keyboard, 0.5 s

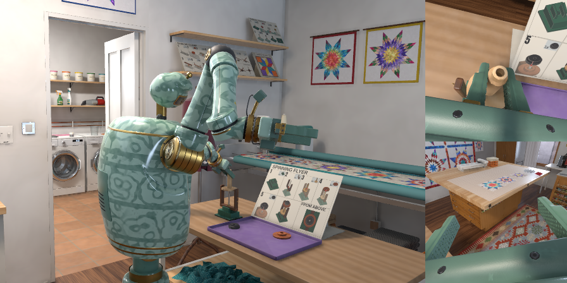R 235 84 916, 98 12 -16, -12 -25 -96, 110. L 98 374 1903, 59 65 48, 63 1 -78, 21. Base. Camera 1411, 0 11 99, 100 -2 0

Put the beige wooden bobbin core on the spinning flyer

L> f63 x21
